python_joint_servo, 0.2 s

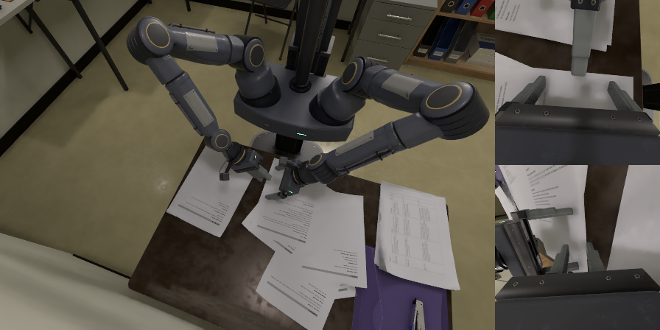R joints 22 51 25 119 20 16 -24, 385 -24 33, 1 71 -71, -1 -71 -71, 30. L joints 15 52 24 118 -11 13 -79, 385 14 17, 0 -59 -81, -100 1 0, 110. Torso joints 480. Base. Camera 778 60 834, -46 -17 -87, -32 95 -1
right.servo_j([0.386, 0.882, 0.442, 2.079, 0.355, 0.280, -0.420])
right.gripper.move(0.030)
left.servo_j([0.260, 0.905, 0.421, 2.062, -0.196, 0.223, -1.378])
left.gripper.move(0.110)
torso.move(0.480)
base.move(0.000, 0.000, 0.000)

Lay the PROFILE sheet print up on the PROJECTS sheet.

right.servo_j([0.387, 0.898, 0.441, 2.075, 0.352, 0.268, -0.425])
left.servo_j([0.259, 0.907, 0.418, 2.062, -0.197, 0.221, -1.378])
